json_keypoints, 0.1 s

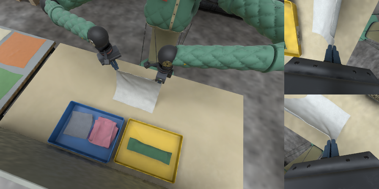R 608 -177 214, 1 25 -97, 69 -70 -18, 2. L 610 88 216, 0 0 -100, -100 1 0, 2. Base. Camera 988 84 847, -39 -9 -92, -31 95 4
{"right": {"points": [607.5, -206.9, 330.4, 600.7, -169.3, 216.1, 615.9, -184.8, 212.2]}, "left": {"points": [610.4, 88.5, 335.7, 599.2, 88.4, 215.7, 621.2, 88.1, 215.7]}, "base": [0.0, 0.0, 0.000]}

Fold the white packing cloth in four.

{"right": {"points": [586.6, -206.5, 318.0, 580.3, -169.7, 203.5, 594.0, -183.8, 199.9]}, "left": {"points": [589.5, 88.8, 322.5, 578.4, 88.8, 202.5, 599.9, 88.5, 202.5]}}
